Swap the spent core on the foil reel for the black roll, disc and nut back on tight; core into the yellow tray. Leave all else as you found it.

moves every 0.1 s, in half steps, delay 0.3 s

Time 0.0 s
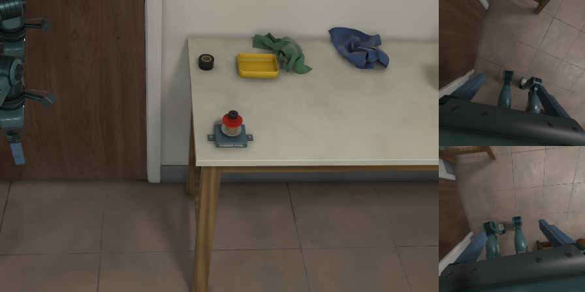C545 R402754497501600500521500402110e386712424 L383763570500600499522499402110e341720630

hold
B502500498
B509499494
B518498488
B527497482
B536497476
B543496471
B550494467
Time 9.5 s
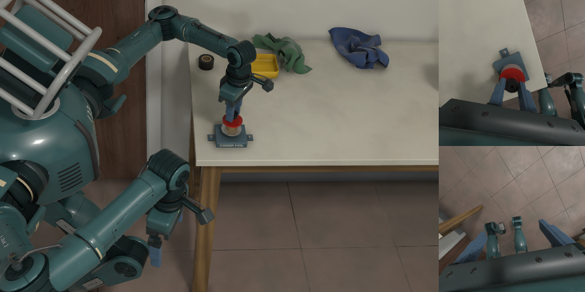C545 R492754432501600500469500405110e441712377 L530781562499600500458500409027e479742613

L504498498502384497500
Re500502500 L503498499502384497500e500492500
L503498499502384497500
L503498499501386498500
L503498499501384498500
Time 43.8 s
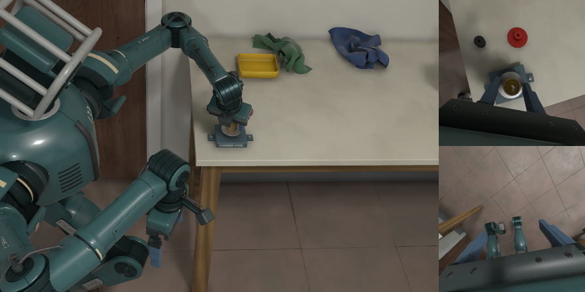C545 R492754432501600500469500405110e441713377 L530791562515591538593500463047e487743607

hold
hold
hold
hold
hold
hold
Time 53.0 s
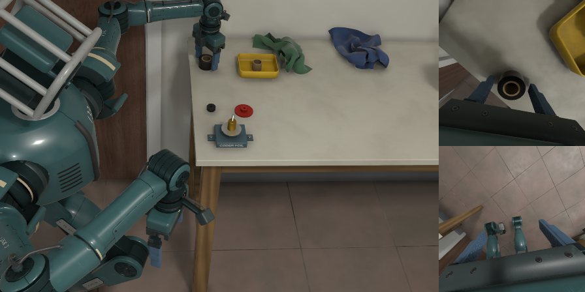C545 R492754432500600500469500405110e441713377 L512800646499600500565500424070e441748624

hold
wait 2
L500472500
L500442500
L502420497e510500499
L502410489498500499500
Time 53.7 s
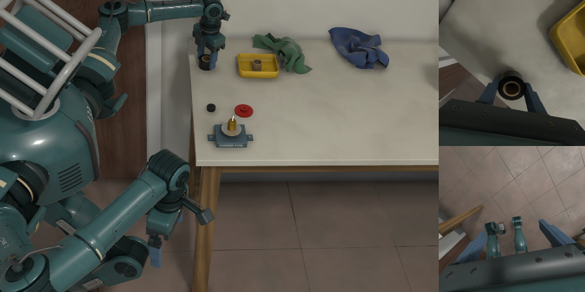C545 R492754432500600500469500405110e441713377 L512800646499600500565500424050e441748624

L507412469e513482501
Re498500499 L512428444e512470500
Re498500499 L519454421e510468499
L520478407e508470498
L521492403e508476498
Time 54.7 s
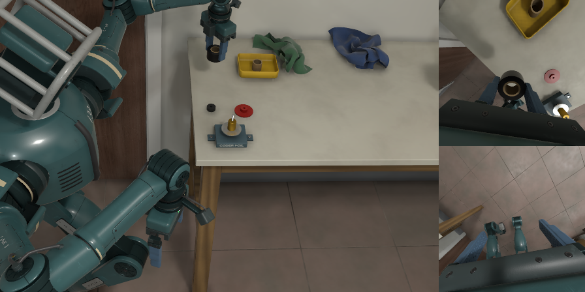C545 R492754432500600500469500405110e441712377 L517772618500600501564500424050e446739624

L523496399
L522496401
L522498401
L522498401
L520500407
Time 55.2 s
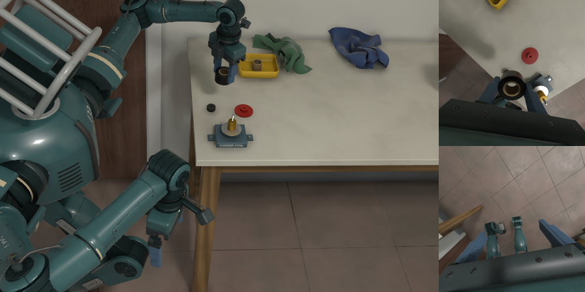C545 R492754432500600500469500405110e441712377 L523771590500600500564500424050e460741621

L518508420
L510524448
L504538474
L502540492
L501534498
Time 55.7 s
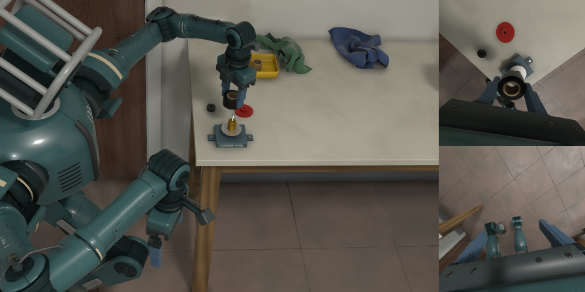C545 R492754432500600500469500405110e441712377 L529771565500600500565500424050e479744613

L500520500
L500508500
L500502500501500498500
hold
hold
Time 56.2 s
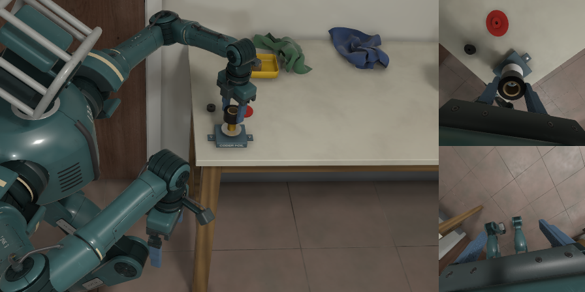C545 R492754432500600500469500405110e441712377 L530780561500600500564500424050e479746613

hold
hold
L499498502
hold
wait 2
L502502501
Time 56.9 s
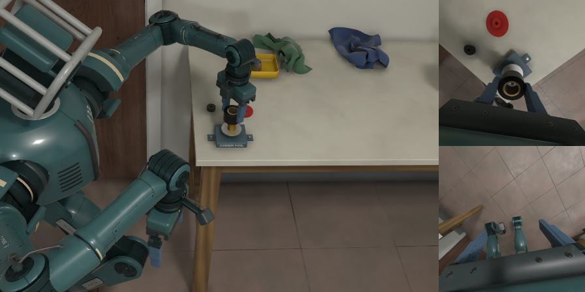C545 R492754432500600500469500405110e441712377 L529780562501600500565500424050e479746613

L503504502
L503508502
L502510501
L500510500
L500510500
L499512502
L499512502
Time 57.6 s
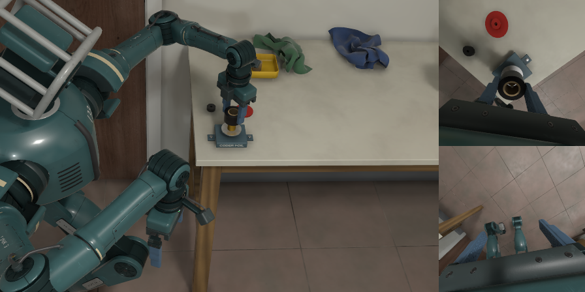C545 R492754432500600500469500405110e441712377 L530782562501600500565500424050e479746613

L502512501
L502510501500500500500
L499510502
L499510502
L502510501
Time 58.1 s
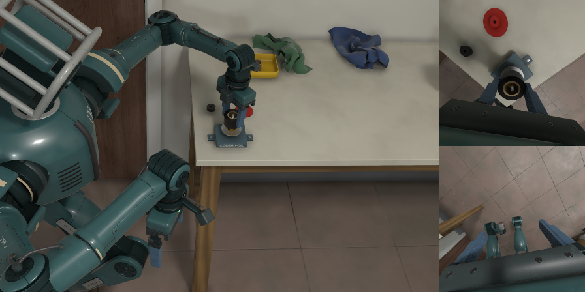C545 R492754432501600500469500405110e441712377 L530785562500600500564500424050e478746613

L502512501
L499512502
L499510502
L501510503
L501512503
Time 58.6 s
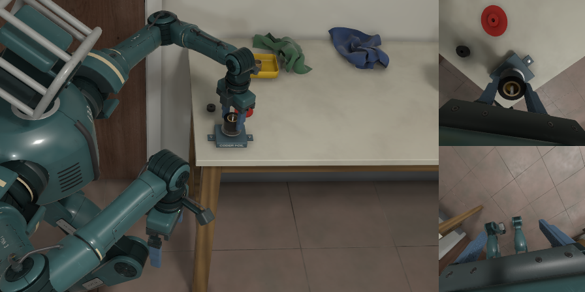C545 R492754432501600500469500405110e441712377 L530788562500600500564499423050e478747614

L499510502
hold
hold
L502500501500500500500
hold
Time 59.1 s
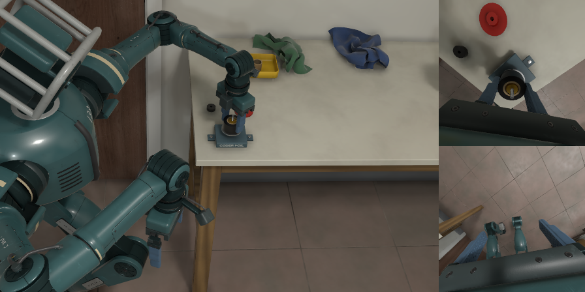C545 R492754432501600500469500405110e441712377 L530790562501600500564499423050e477747614

hold
hold
L500500500500500500500
hold
hold
hold
L500500500500500500516
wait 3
L500494500
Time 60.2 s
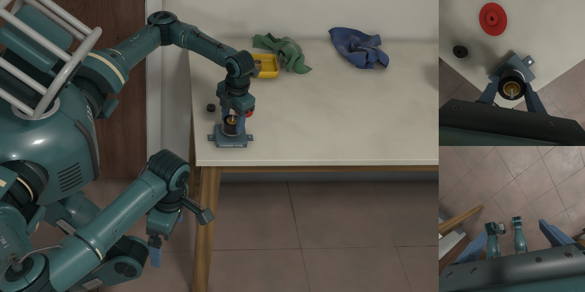C545 R492754432501600500469500405110e441712377 L530790562500600499564499423052e478747614

L500474500
L501452503
L504436512
L509436524500500500476
L519458551
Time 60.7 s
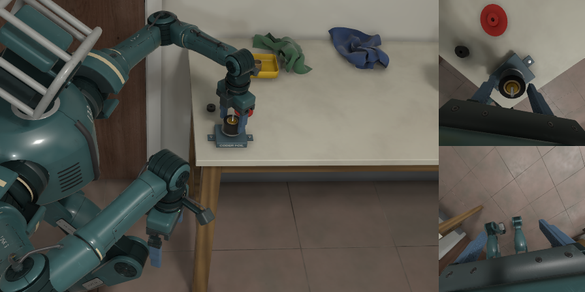C545 R492754432500600500469500405110e441712377 L530787562500600499564499423066e478747614

L528486577502500501500
L532504591
L532516591502500501500
L527532576
L521546559
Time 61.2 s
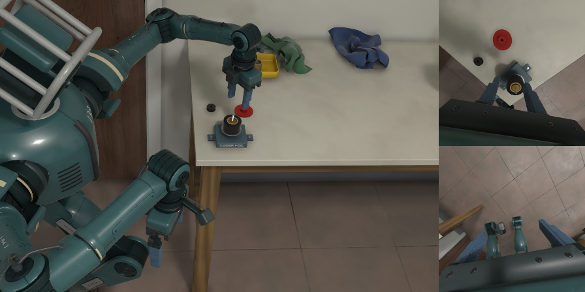C545 R492754432501600500469500405110e441712377 L534775573500600499564499423045e477745614

L512558538
L508562519
L503554507
L499538502
L498520499
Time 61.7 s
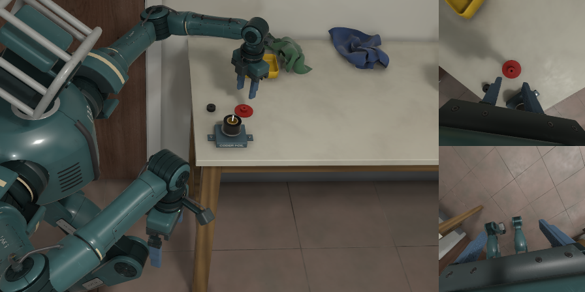C545 R492754432501600500469500405110e441712377 L541784591500600500564500423042e472745617

hold
hold
hold
hold
L501518498500500500494
L501534498
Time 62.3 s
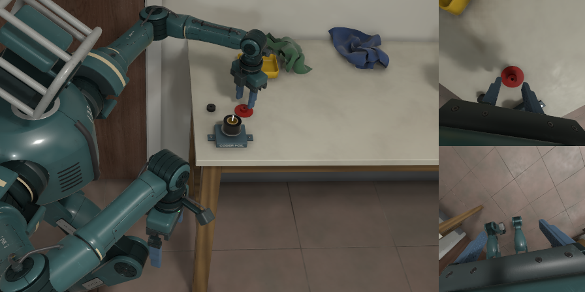C545 R492754432500600500469500405110e441712377 L541793592500600500564500423042e471745617

L500534500
L500524500
L500512500
hold
hold
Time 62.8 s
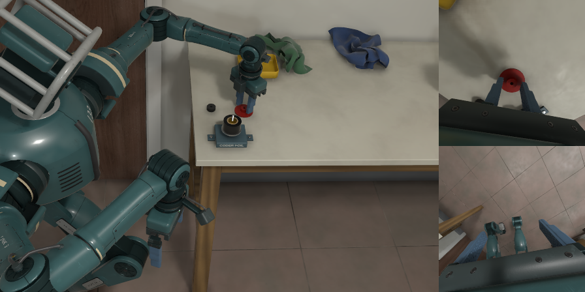C545 R492754432500600500469500405110e441712377 L541799592500600500564500423036e471746617

L500500500500500500480
hold
hold
hold
hold
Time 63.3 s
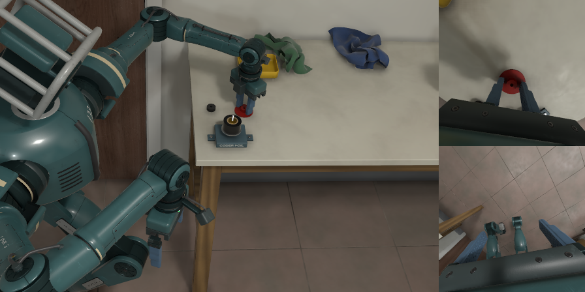C545 R492754432500600500469500405110e441712377 L541800592500600500564500424029e471746617

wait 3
L500474500
L500444500
L501420498
L500408493
L493410477
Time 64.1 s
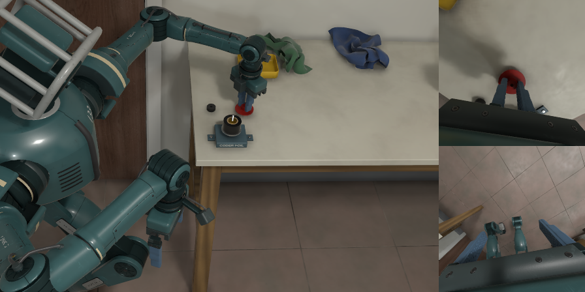C545 R492754432500600500469500405110e441712377 L541796592500600500564500423021e471746617

L485418459
L476442435
L470468417e522498490
L467484411e522498490
L467494415e522502487
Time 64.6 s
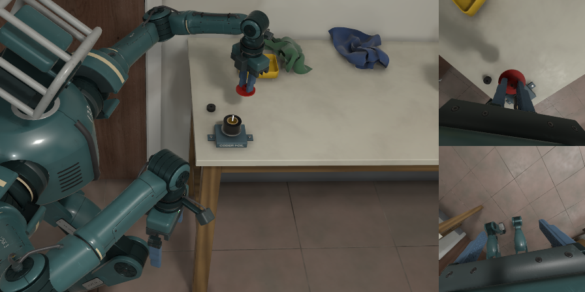C545 R492754432500600500469500405110e441712377 L539773585500600500564500423021e475745615

L473506432e518504490
L482514452
L491522476
L498526492
L498518499
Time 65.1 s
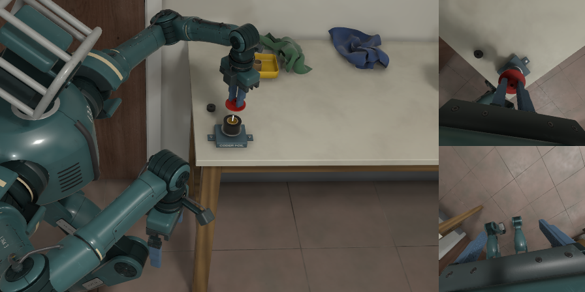C545 R492754432500600500469500405110e441712377 L530771564500600501564501423021e481745612

L500506500
hold
hold
hold
L500502500
L501506498
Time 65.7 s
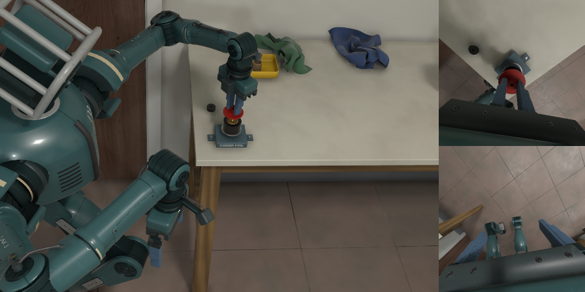C545 R492754432500600500469500405110e441712377 L530775562500600500564500423021e481746612

L501510498
L501510498
L500510500
L500510500
L500510500
L500510500
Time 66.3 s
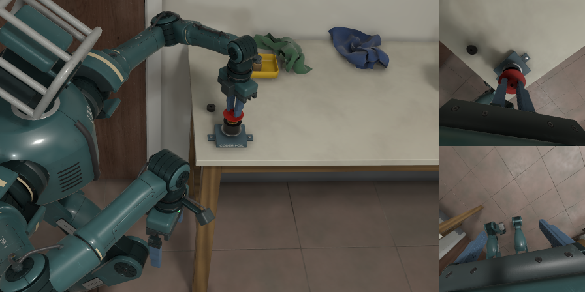C545 R492754432500600500469500405110e441712377 L530777561500600500564501423021e481746612

L500510500
L500512500
L500512500
L500510500
L500510500
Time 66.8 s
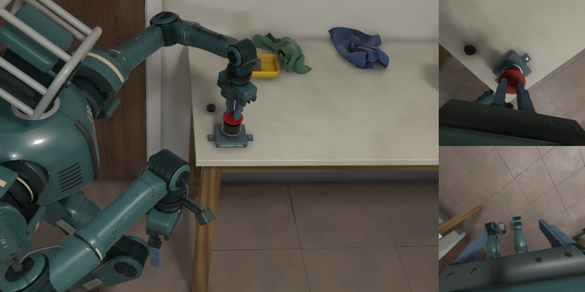C545 R492754432500600500469500405110e441712377 L530780561500600500564500423021e480746612

L500510500
L500508500
hold
hold
L500500500
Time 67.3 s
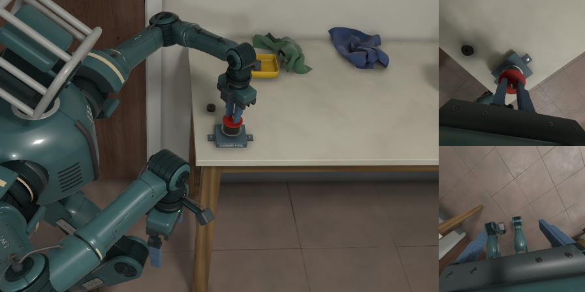C545 R492754432501600500469500405110e441712377 L530783561500600500564500423021e479747613

hold
hold
hold
L500500500500500500517
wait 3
L500492500
L500472500500498500500
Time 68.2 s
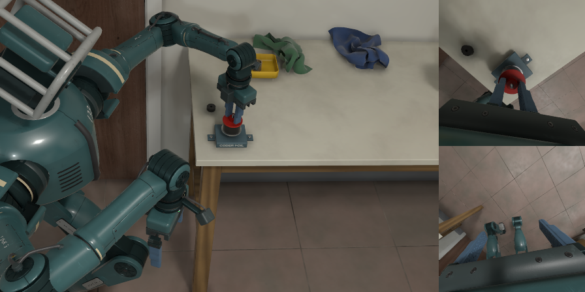C545 R492754432500600500469500405110e441712377 L530783561500600500564500423031e479747613

L498458503500494500500
L495458513498486499500
L489470526498478499508
L478486545500472500500
L470500561502468501500
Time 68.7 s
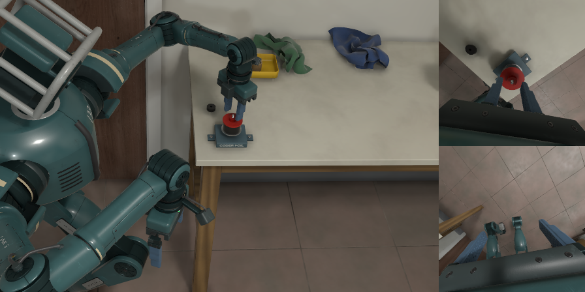C545 R492754432500600500469500405110e441712377 L530778562500600500566500425038e480746612

L466506568500468500500
L465508570500468500500
L468512565500468500500
L473518556500468500500
L479524543500472500500
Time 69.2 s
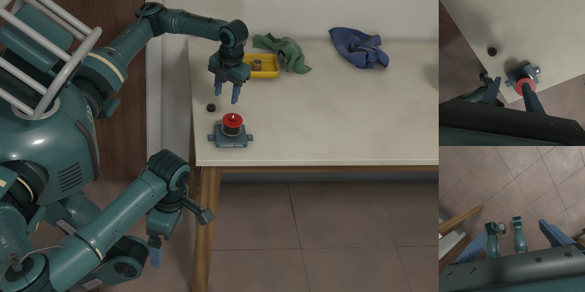C545 R492754432500600500469500405110e441712377 L523774575500600500583500445046e467742619

L483530532502474501500
L489534522502476501500
L494538515500478500500
L495544509500480500500
L498544503500480500500
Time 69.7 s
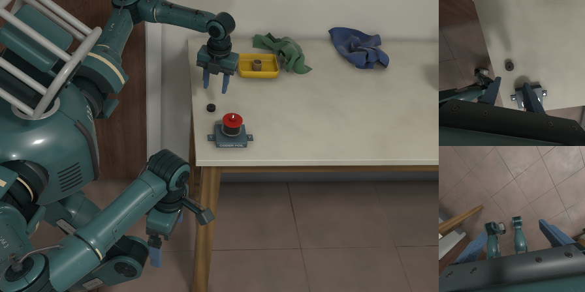C545 R492754432500600500469500405110e441712377 L517780589500600500596500471046e451737623

L500536500500484500500
L500526500500490500500
L500512500500494500500
L500504500
hold
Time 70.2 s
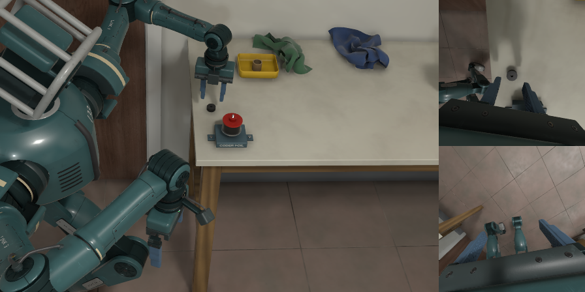C545 R492754432500600500469500405110e441712377 L516791591500600500599500489046e449735623

hold
hold
L499522502500500500494e496506502
L500542504
L501542503
L499532502
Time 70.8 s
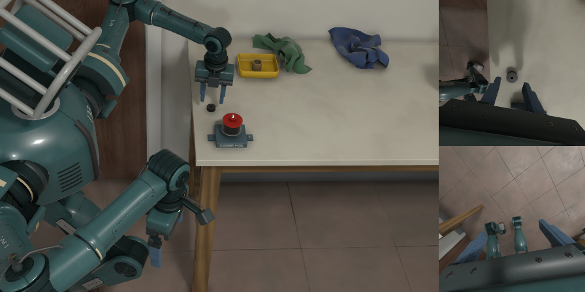C545 R492754432501600500469500405110e441712377 L516793591500600500600500492046e449735623

L500518500
hold
hold
L500498500500502500477
hold
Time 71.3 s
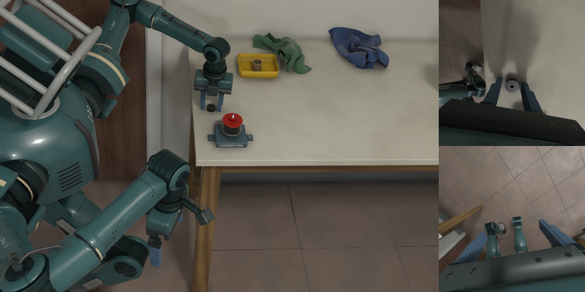C545 R492754432500600500469500405110e441712377 L516802591500600500600500492040e449736623

hold
hold
hold
hold
hold
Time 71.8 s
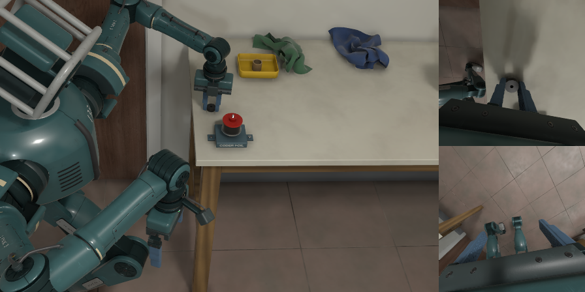C545 R492754432500600500469500405110e441712377 L516802591500600500600500491025e449736623

hold
L500474500500492500500
L500442500500484500500
L499418497501480498500
L502408492500476500500
L511410478500472500500
L522420459500470500500
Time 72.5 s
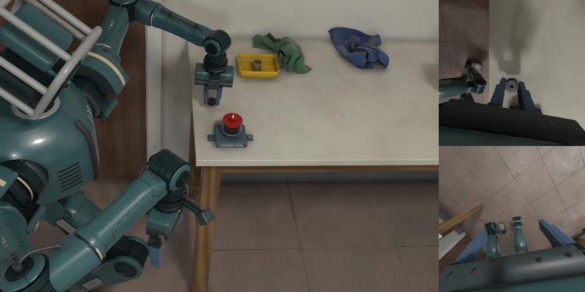C545 R492754432500600500469500405110e441712377 L516793591500600500600500499025e449736623

L532444435500470500500
L540468417500470500500
L544484410500472500500
L542494413500476500500
L532506431500482500500
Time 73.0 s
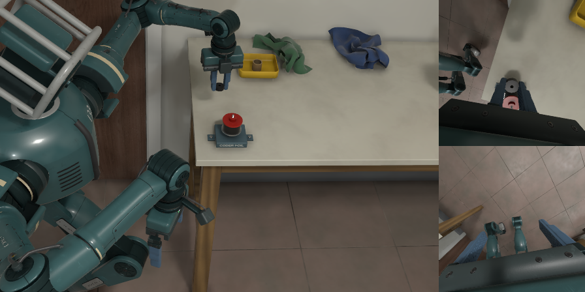C545 R492754432501600500469500405110e441712377 L521773580501600500597499526025e459739621

L523514453500488500500
L512522477500492500500
L503526490
L501518498
hold
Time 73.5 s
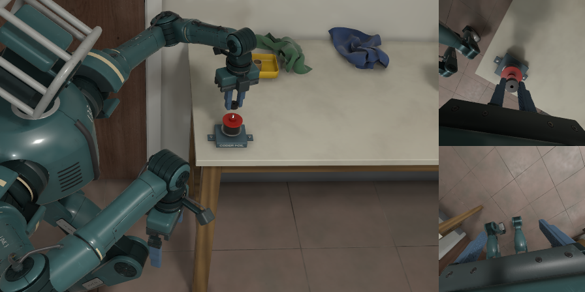C545 R492754432501600500469500405110e441712377 L530773562500600500590500543025e481746612

L500502500
hold
L500500500
hold
hold
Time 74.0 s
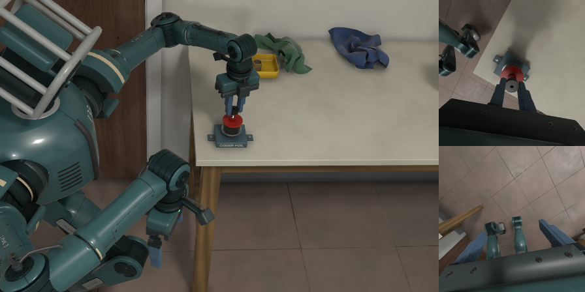C545 R492754432501600500469500405110e441712377 L530776562500600500590500544025e481747612

L500502500
L499504502
L499508502
L499510502
L500510500
L500508500
L500508500
L500508500
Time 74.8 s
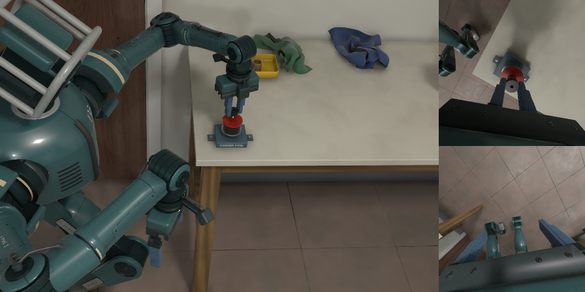C545 R492754432500600500469500405110e441712377 L530778562500600500590500544025e480747612

L499508502
hold
hold
L499504502500550500500
L499504502500600500500
